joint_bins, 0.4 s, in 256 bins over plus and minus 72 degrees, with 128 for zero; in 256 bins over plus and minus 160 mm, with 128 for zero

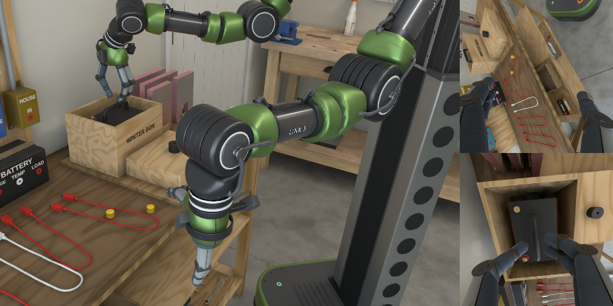R joints -5 34 65 -28 -72 -133, 712 -211 203, -3 1 -100, -77 64 3, 25, tips 0 -22 145, 12 20 146, -12 20 146. L joints 29 33 63 0 -96 -110, 606 413 191, 10 -64 -76, -12 76 -64, 126, tips 0 75 145, 12 -74 147, -12 -74 147. Torso joints 765. Base. Camera 705 964 642, -25 -85 -47, -97 24 7

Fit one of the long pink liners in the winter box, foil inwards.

142 119 145 136 126 112 50 128 128 128 128 128 128 128 128 128 128 128 128 128 128 128 255 128 128 128 128 128 128 128 128 128 128 128 128 128
